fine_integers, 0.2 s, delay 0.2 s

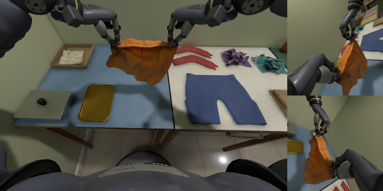R 505 -102 273, 18 19 -97, 69 68 26, 0, tips 15 39 125, 25 49 125, 7 51 127, -10 43 56, -22 42 51. L 505 99 273, 18 -19 -97, -68 69 -26, 0, tips 14 -39 126, 24 -50 126, 6 -51 126, -10 -43 56, -22 -42 51. Base. Head 0 57. Camera 119 0 515, 54 0 -84, 0 -100 0
50527,-10199,27282,11620,27904,3726,0,1459,3920,12539,2503,4898,12522,678,5096,12651,-1032,4261,5596,-2176,4151,5119,50458,9896,27281,-11486,27953,-3703,0,1428,-3859,12555,2399,-4993,12555,586,-5128,12573,-999,-4286,5570,-2186,-4204,5101,0,0,0,-10,9996

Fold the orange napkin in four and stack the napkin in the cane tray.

55851,-11919,26572,11634,27902,3683,0,1686,5888,11804,2127,3941,12112,550,4055,12094,-1052,4292,5574,-2112,4081,5142,55703,8259,26679,-11450,27973,-3659,0,1654,-5891,11809,2131,-4130,12273,536,-4345,12179,-991,-4246,5591,-2150,-4202,5098,-16,0,-1,-9,9992
